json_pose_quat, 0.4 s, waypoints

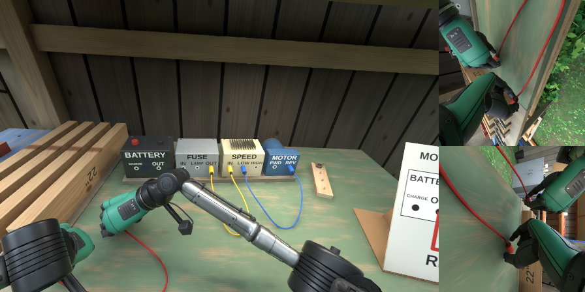R 557 96 14, 56 31 -77, -48 88 0, 16, tips 15 25 124, 15 69 125, 6 43 74, -10 40 66, -21 39 60. L 444 196 45, 8 70 -71, -81 46 35, 4, tips 15 -33 124, 16 -60 125, 7 -44 65, -10 -42 57, -21 -41 52. Base. Head -18 21. Camera 173 -29 464, 81 -29 -52, -30 -95 6
{"right": {"position": [0.557, 0.096, 0.014], "rotation": [0.332, -0.232, 0.911, 0.085], "gripper": 0.016, "thumb": [0.015, 0.025, 0.124], "index": [0.015, 0.069, 0.125], "middle": [0.006, 0.043, 0.074], "ring": [-0.010, 0.040, 0.066], "little": [-0.021, 0.039, 0.060]}, "left": {"position": [0.444, 0.196, 0.045], "rotation": [0.208, -0.411, 0.829, 0.316], "gripper": 0.004, "thumb": [0.015, -0.033, 0.124], "index": [0.016, -0.060, 0.125], "middle": [0.007, -0.044, 0.065], "ring": [-0.010, -0.042, 0.057], "little": [-0.021, -0.041, 0.052]}, "base": [0.000, 0.000, 0.000], "head": [-0.315, 0.366]}

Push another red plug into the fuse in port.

{"right": {"position": [0.558, 0.096, 0.014], "rotation": [0.331, -0.232, 0.911, 0.085], "gripper": 0.010, "thumb": [0.015, 0.028, 0.124], "index": [0.015, 0.065, 0.125], "middle": [0.006, 0.044, 0.074], "ring": [-0.010, 0.040, 0.065]}, "left": {"gripper": 0.000, "thumb": [0.015, -0.039, 0.123], "index": [0.017, -0.055, 0.123], "ring": [-0.011, -0.043, 0.056], "little": [-0.021, -0.042, 0.052]}}
